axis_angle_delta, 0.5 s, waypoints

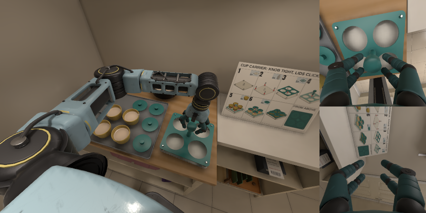R 472 -375 630, 98 8 -20, 20 2 98, 36, tips 19 -26 131, 19 26 131, -19 26 131, -19 -26 131. L 444 72 544, -1 0 -100, 1 -100 0, 40, tips 19 28 131, 19 -28 131, -19 -29 131, -19 28 131. Base. Head 32 49. Camera 119 40 1009, 56 34 -75, 52 -85 0

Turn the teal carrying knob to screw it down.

right position: 0.0 0.0 0.0; gripper: 3.6; thumb: 0.0 0.0 0.0; index: 0.0 0.0 0.0; middle: 0.0 0.0 0.0; ring: 0.0 0.0 0.0
left position: -0.1 0.0 0.0; rotation: 0.65 -0.50 -0.57 0.1; gripper: 2.5; thumb: 0.0 -0.8 0.0; index: 0.0 0.8 0.0; middle: 0.0 0.7 0.0; ring: 0.0 -0.9 0.0
base: 0.0 0.0 0.0
